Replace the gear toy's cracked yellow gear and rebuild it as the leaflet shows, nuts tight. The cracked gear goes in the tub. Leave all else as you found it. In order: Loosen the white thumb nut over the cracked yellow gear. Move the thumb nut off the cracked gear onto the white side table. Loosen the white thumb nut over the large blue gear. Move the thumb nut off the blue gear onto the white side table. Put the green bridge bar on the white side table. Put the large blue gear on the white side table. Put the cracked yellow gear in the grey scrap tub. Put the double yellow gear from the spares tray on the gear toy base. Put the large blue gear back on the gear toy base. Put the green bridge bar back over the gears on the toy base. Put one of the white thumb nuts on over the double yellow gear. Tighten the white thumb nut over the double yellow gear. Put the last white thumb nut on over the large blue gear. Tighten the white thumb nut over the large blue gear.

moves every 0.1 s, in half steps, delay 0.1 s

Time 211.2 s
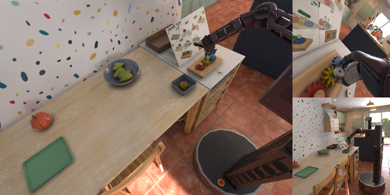C553 R590677463500600501565499576022t509522604i520557605m505556605r492535548l482534544e631596432

R498498498500464500500i500503500m500504500
R500498498500420500500
R502498496498392500500t501498500r500500501l500500501e582482521
R502500494498382500500m500501500r500500502l501499503e610512525
R500500494500382500500l501499502e628542522
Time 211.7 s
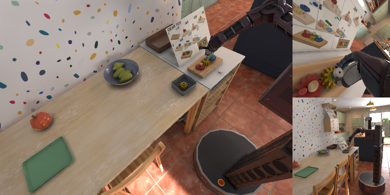C553 R590676463500600500514500599030t512518604i519561605m505560605r492534549l482534545e639592434

R500498498502382500500i500501500m500501500r500499502l501499502e625546512
R502498500502380500500r500499502l500500501e602532502
R502500498500382500500t501500500r500499502l500500501
R500500498500404502500l500500501
R498494500500434504500r500500502l500500501
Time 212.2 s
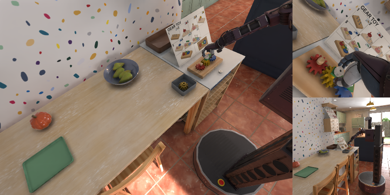C553 R591677462501600500424501565032t512517604i519562605m505561605r492533553l482533547e664599436

R500496500500454502500l500500501e484470499
R500498500500460500500l500500502e488484499
R498498502500460500500r500501501
R498498500500456500500
R500498498500444500500
